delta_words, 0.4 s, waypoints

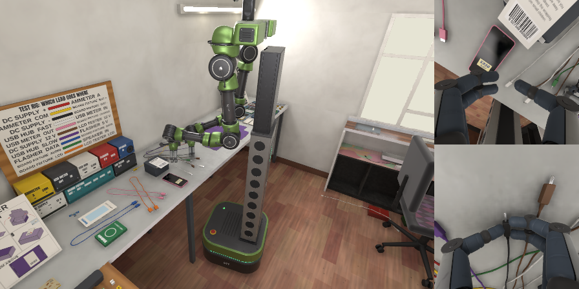R -175 951 1474, -1 100 -4, 17 -4 -99, 6, tips 0 -12 128, 12 12 130, -12 12 130. L -250 833 1228, 2 100 -4, -2 4 100, 23, tips 0 21 129, 12 -20 131, -12 -20 131. Base. Camera 1757, 1 50 86, 100 -2 0

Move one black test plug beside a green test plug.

R right 1 down 7 tipaway 0 close 6t500505497i500495498m500495498 L right 0 open 1t500500500i500499500m500500500 B500500500
